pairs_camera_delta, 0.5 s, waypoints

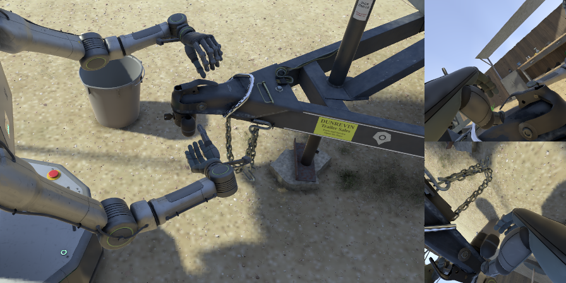R -41 -14 1496, -38 -82 43, -6 49 87, 86, tips 18 4 148, 25 108 149, 5 108 149, -15 109 145, -33 110 129. L -23 -242 1525, 38 92 -10, -30 22 93, 46, tips 18 -24 148, 25 -87 149, 5 -87 149, -15 -89 145, -33 -91 130. Camera 1462, 3 -71 -71

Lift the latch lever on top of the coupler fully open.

R: position x=-34 y=-33 z=+40 rotation rx=-0.3 ry=+0.0 rz=+0.6 thumb thumb_x=+0 thumb_y=+1 thumb_z=+0 index index_x=+0 index_y=-1 index_z=+0 middle middle_x=+0 middle_y=+0 middle_z=+0 ring ring_x=+0 ring_y=+0 ring_z=+0 little little_x=+0 little_y=+0 little_z=+0 | L: position x=+15 y=+40 z=-28 rotation rx=+0.2 ry=-1.1 rz=-1.5 grip=+1 thumb thumb_x=+0 thumb_y=+0 thumb_z=+0 middle middle_x=+0 middle_y=+0 middle_z=+0 ring ring_x=+0 ring_y=+0 ring_z=+0 little little_x=+0 little_y=+0 little_z=+0
